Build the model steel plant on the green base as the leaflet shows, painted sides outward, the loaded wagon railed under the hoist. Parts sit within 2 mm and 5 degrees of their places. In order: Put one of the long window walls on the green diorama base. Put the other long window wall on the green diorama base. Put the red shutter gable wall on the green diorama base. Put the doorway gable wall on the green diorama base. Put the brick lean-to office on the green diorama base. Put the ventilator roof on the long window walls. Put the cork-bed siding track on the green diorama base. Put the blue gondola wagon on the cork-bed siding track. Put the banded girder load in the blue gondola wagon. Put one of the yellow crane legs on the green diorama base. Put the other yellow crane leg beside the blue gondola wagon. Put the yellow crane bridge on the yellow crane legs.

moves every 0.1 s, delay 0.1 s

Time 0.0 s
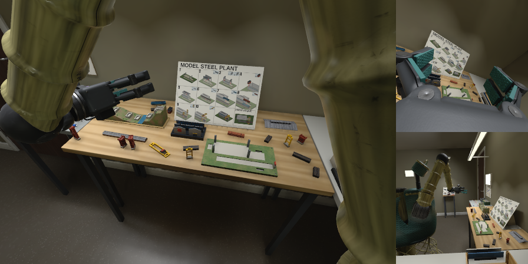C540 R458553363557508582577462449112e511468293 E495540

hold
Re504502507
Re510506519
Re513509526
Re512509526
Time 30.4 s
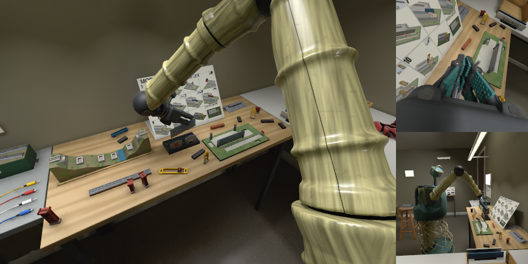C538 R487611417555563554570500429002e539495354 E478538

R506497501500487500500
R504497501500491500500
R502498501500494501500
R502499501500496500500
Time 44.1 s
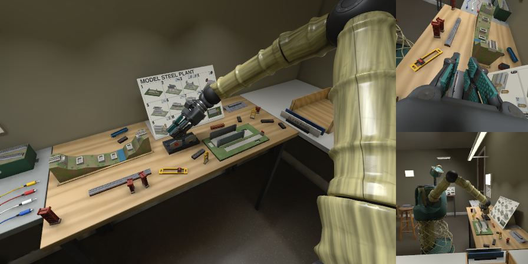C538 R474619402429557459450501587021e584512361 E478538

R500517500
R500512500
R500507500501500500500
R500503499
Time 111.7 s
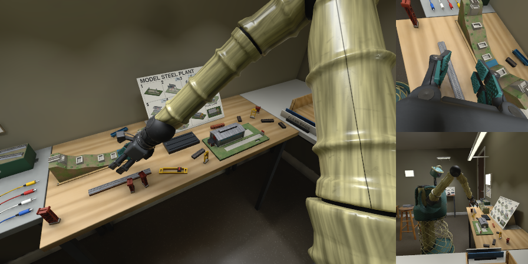C538 R429620361427569504506500600056e560497355 E478538

R474506486499482502500
R474506485499482502500
R474506484499482503500
R475507485499482503500
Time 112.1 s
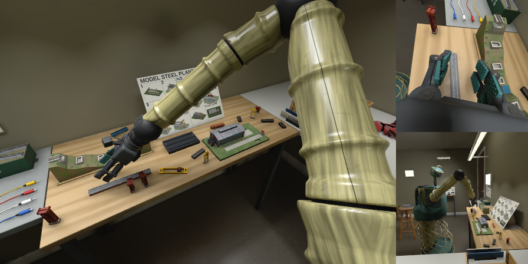C538 R417622354427567483478500597056e554507363 E478538

R479508488499484502500e487528517
R482507490499488501500e488524513
R487507493499492501500e490518510
R492506495500494501500e493513507
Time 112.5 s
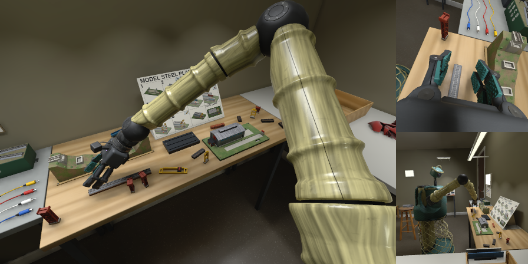C538 R409625348431565467457501590056e548518370 E478538

R496504497e497509504
R498503499e499505502
Re500502501
hold
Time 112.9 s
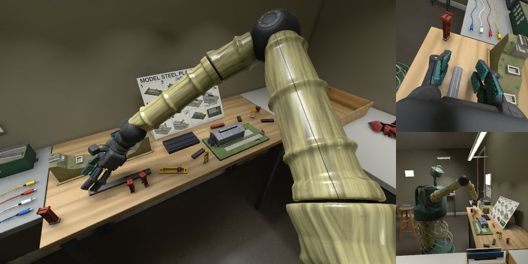C538 R407627347432564464454500589056e546522372 E478538

hold
hold
hold
R500501500
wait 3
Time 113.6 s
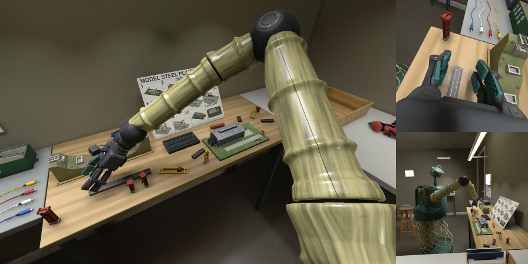C538 R407627347432564464454500589056e546522372 E478538

R500501500500499500487
R501503500
R501505500
R501505499
R501505499
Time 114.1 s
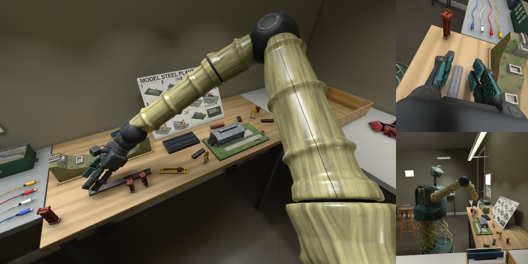C538 R407629347432564464453500588043e546523372 E478538

R501506500
R500506500
R500505500
R500505499
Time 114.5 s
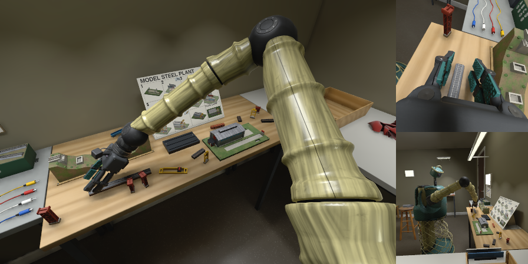C538 R408631347432564464453500588043e546525373 E478538

R500506499
R500506500
R500505500
R500504500
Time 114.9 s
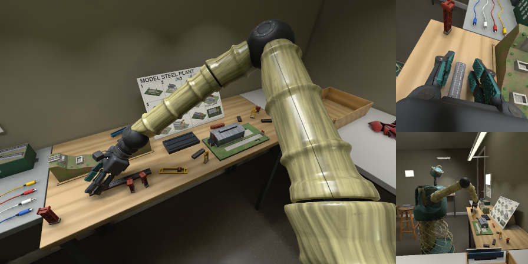C538 R408634347432564464453500588043e545527374 E478538

R500503500
hold
R500501499
hold
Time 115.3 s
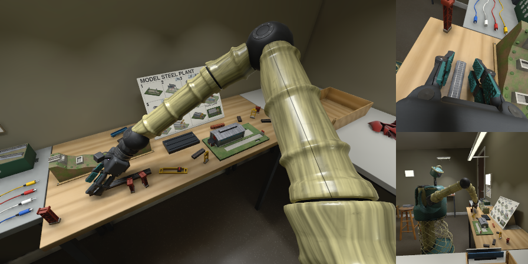C538 R408635347432564464453500588043e545528374 E478538

hold
R499500500500500500475
hold
R500499500
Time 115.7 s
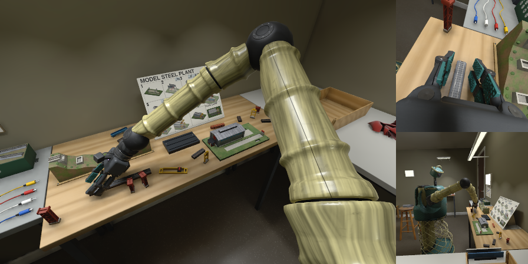C538 R408635347432564464453500588042e545528374 E478538

hold
hold
R500494500
R500486500500501500500
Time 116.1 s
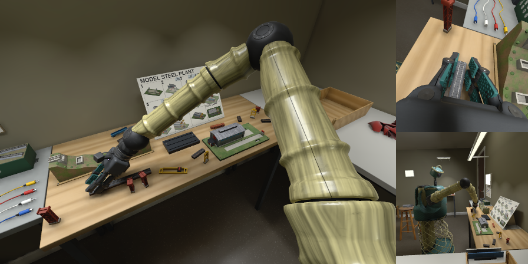C538 R408635347432564464453500588025e545528374 E478538

R501475500500503500490
R501465502500504500500
R504460505500508500500
R508458507500512500500
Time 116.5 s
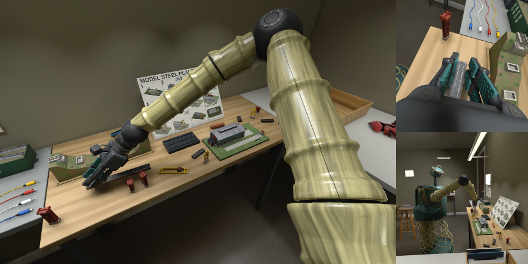C538 R408625348431564467456500590024e547519370 E478538

R511461509500515500500
R514469510500517499500
R513477509500515500500
R512484508500512500500
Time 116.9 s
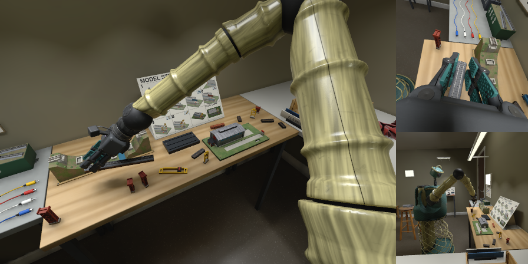C538 R413608352425564482477501597024e554502359 E478538

R510489507500510499500
R507493504500507499500
R503495502501504500500
R502498502501502500500
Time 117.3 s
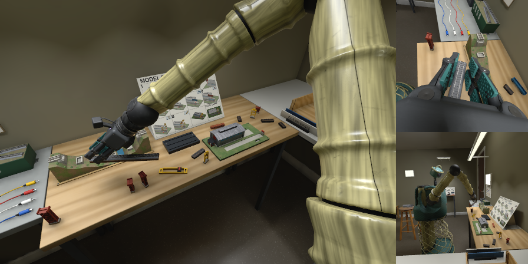C538 R417603355424564494493501600024e558494353 E478538

hold
hold
R500500499
hold
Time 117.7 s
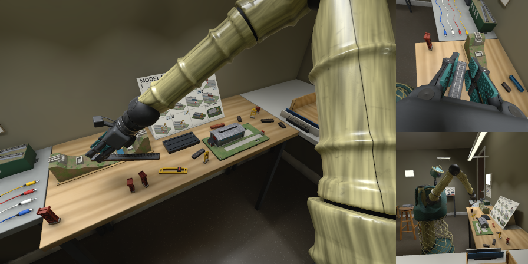C538 R418602355423564496494500600024e558493352 E478538

R501499501500501500500
R505497503500504500500
R510494505500507500500
R515491507500511500500
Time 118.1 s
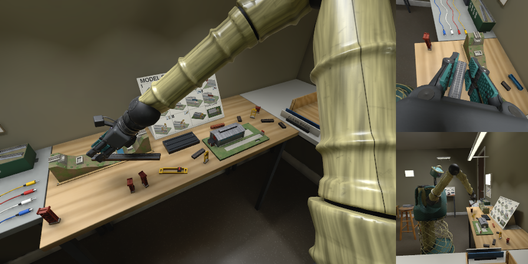C538 R419602356423564498497500600024e559492351 E478538

R519489509500514499500
R523489511500517499500
R526490513500518499500
R529492514500519499500e504475470
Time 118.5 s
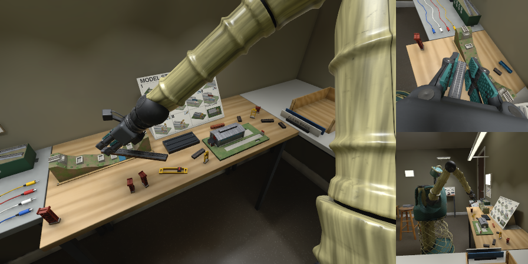C538 R427598360424564513518501598024e563484342 E478538

R531493515500519499500e502476469
R532494514501519499500e501477469
R532494514501519499500e499479470
R534496515500519500500e498480471
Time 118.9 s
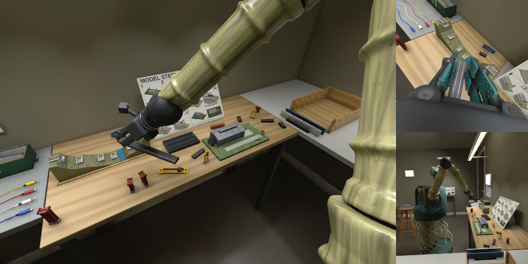C538 R441594367431564534544500590024e567474330 E478538

R535497516500519499500e497482472
R536498516500519499500e496484474
R538499515500519499500e494485475
R538499516500519499500e494487477
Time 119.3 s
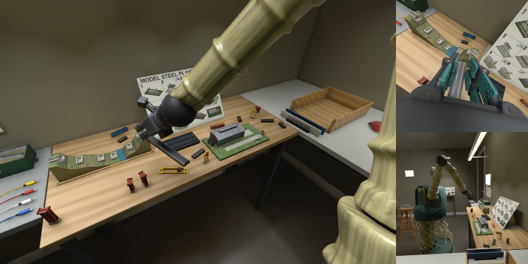C538 R456593374443565551567501574024e568468319 E478538

R539501516500519499500e493488479
R540502516500519499500e492490482
R541501516501519499500e491491484
R541503516500519499500e490492486
